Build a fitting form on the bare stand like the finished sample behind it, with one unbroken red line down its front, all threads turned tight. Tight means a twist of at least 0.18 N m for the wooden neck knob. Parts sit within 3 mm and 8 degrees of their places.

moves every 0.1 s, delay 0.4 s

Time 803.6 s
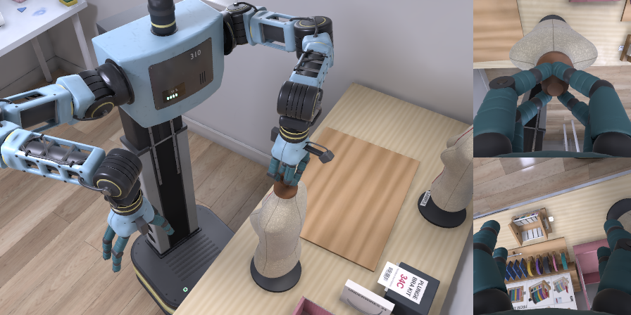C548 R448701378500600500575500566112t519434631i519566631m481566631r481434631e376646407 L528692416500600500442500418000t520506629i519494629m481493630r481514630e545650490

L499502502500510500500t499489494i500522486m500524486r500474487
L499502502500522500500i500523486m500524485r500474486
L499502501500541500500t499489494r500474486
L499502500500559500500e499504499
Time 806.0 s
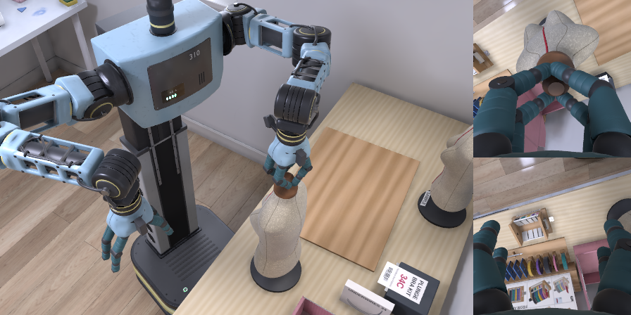C548 R447701378500600500575500566112t519434631i519566631m481566631r481434631e376646407 L526693414500600501592500539000t520504628i519494629m481496629r481512630e544655487

L502501503500581500500
L502501502500581500500
L503501502499581500500
L502501501499577501500e501502500
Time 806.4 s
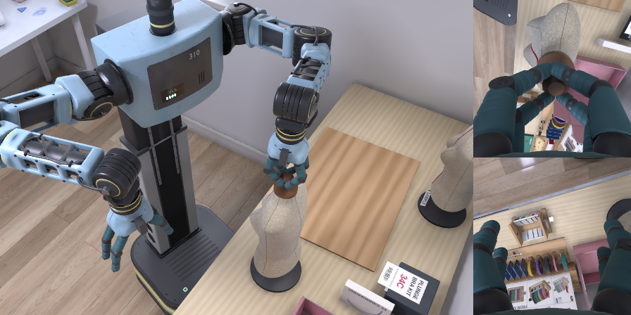C548 R447701379500600500575500566112t519434631i519566631m481566631r481434631e376646407 L526693415500600500589500455000t520504628i519494629m481496629r481512630e545656488

L502501501499557501500
hold
L500501500500515500500
hold
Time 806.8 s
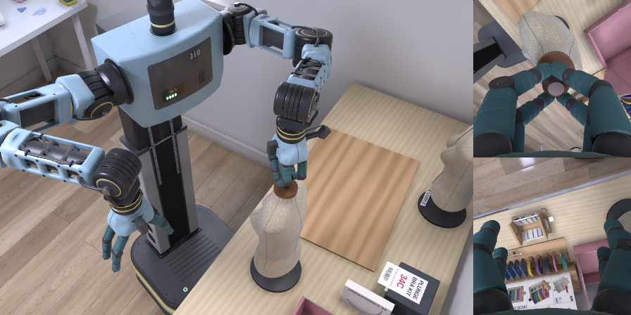C548 R448701379500600500575500566112t519434631i519566631m481566631r481434631e376646407 L527693416501600500523500403000t520504628i519494630m481496629r481512630e545657488

hold
hold
L499501500500499501500t499489494
L499501500500497501500t499495497i500516491m500513492r500482491
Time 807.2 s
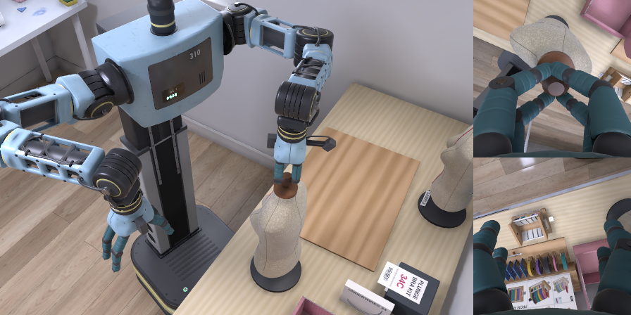C548 R448701379500600500575500566112t519434631i519566631m481566631r481434631e376646407 L527693416501600500485500401000t520504628i519494630m481496629r481512630e546657488

L499501500500493501500t499507501i500499498m500497499r500497498
L499501499500485501500t499516503i500487501m500484502r500507501
L498500499500466500500t499516503i500484501m500483502r500509501
L498500499500446500500t499514503i500484502m500483502r500510502
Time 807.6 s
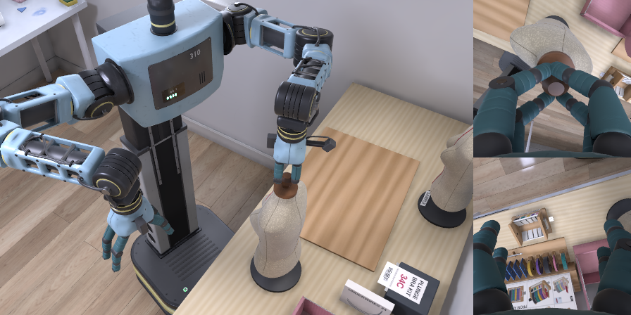C548 R448701379500600500575500566112t519434631i519566631m481566631r481434631e376646407 L527693416501600500484500401000t521504628i519494630m481496629r481512630e545657488

L499499501500432500500t498507501m500491501e498497499
L500499501500425500500t499502501i500497501m500497501r500502501
L501499501500423500500t499499500i500501500m500501500
L501499500500422500500i500502500r500499500
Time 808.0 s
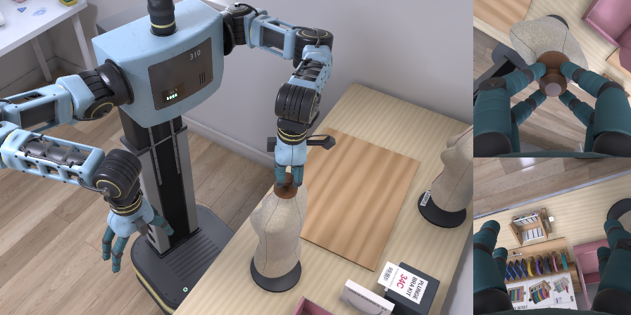C548 R448701378500600500575500566112t519434631i519566631m481566631r481434631e376646407 L527693415500600500506500400020t520518630i519483630m481483630r481518630e545657487

L501499500500422499500e497498499
L502499501500421500500
L502499502500421500500
L502499503500421500500e499496500
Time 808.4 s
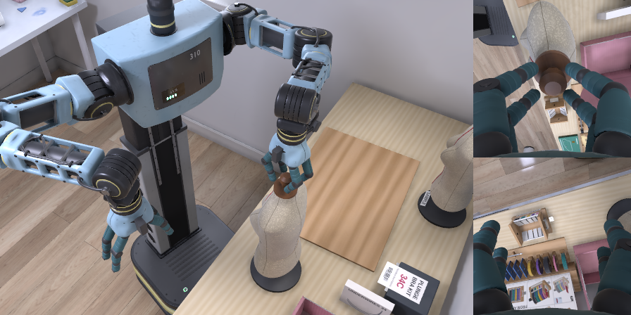C548 R448701379500600500575500566112t519434631i519566631m481566631r481434631e376646407 L527693415500600500575500434028t518522631i519477631m481478631r481522632e545657487

L502499503500422500500
L501499503500422500500
L501499503500422500500
L501499503500421500500e500497500
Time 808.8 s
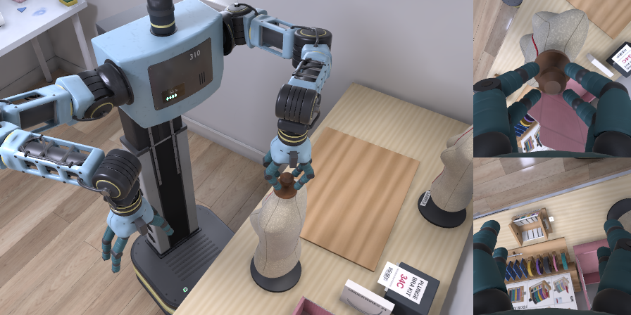C548 R447701378500600500575500566112t519434631i519566631m481566631r481434631e376646407 L527693414500600500599500514027t518521631i519478631m481478631r481521631e545656487

L501499503500421500500
L500499503500421500500
L500499504500422500500e500496501
L499499504500422500500e500495502
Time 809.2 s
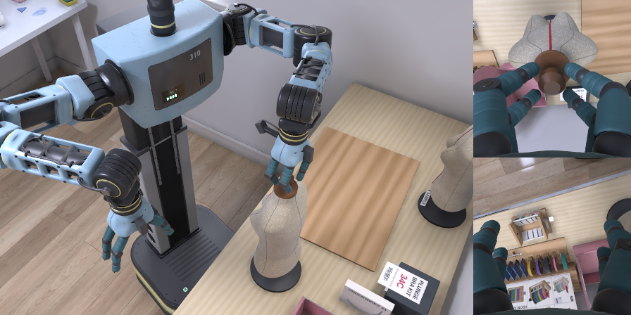C548 R448701378500600500575500566112t519434631i519566631m481566631r481434631e376647407 L527693415500600500555500583027t518521631i519478631m481478631r481521631e545655488

L499499504500422500500e500495502
L499499503500421500500e500496502
L499500503500421500500
L499499502500421500500
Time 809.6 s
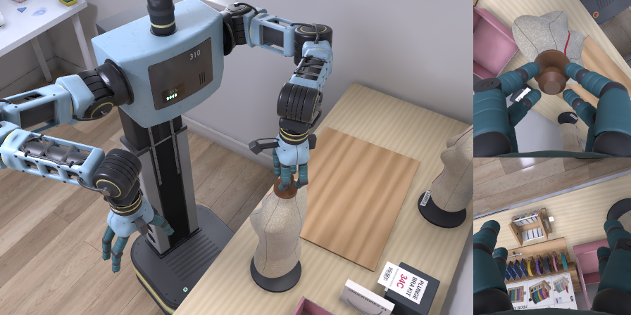C548 R448701378500600500575500566112t519434631i519566631m481566631r481434631e376646407 L527692415500600500484500599027t518521631i519478631m481478631r481521631e545654488

L499499502500421500500
L499499502500421500500e498495500
L499499502500422500500
L499500502500424500500
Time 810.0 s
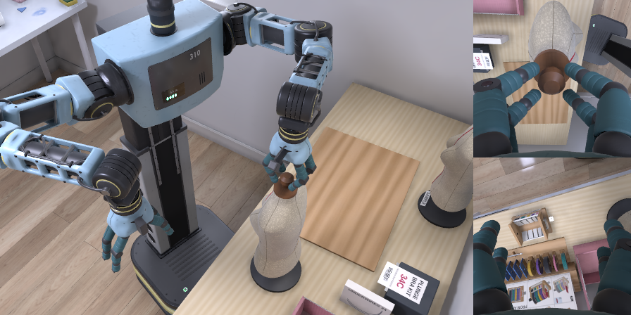C548 R448701378500600500575500566112t519434631i519566631m481566631r481434631e376646407 L527692416500600500410500544027t518521631i519478631m481478631r481521631e545653489

L499500502500437500500
L499500502500452500500
L499499501500464499500
L499499501500470499500e496492500
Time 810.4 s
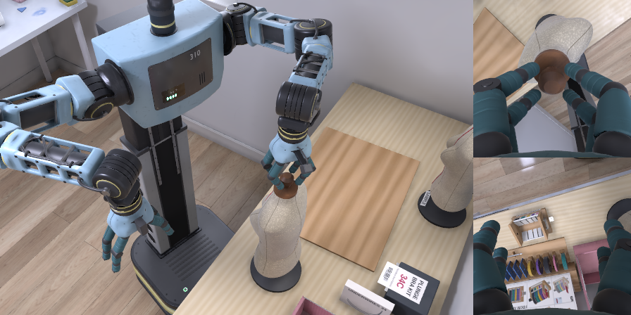C548 R448701378500600500575500566112t519434631i519566631m481566631r481434631e376646407 L527692415500600500404500471027t518521631i519478631m481478631r481521631e545652489

L497500501500473500500e486465503
L499500502500476500500e476447507
L501498502500482500500e476453507
L503497502499489500500
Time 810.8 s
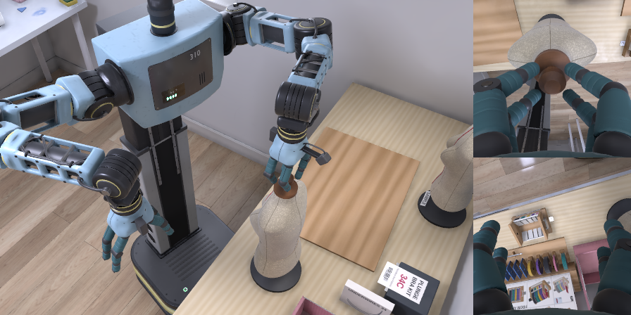C548 R448701378500600500575500566112t519434631i519566631m481566631r481434631e376646407 L527692415500600500441500419027t518521631i519478631m481478631r481521631e545651489

L503497502
hold
hold
hold
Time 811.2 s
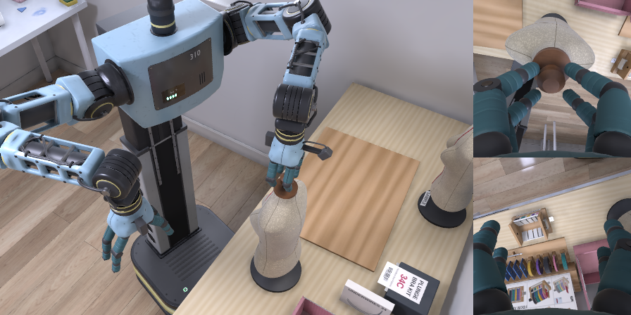C548 R447701378500600500575500566112t519434631i519566631m481566631r481434631e376646407 L526693415500600500462500408027t518521631i519478631m481478631r481521631e540639491

L500499502500501500500t500495500i500504500m500505500r500494500
hold
L500500502500502500500t500495500i500504500r500494500
L501500502t500495500i500504500m500505500r500494500
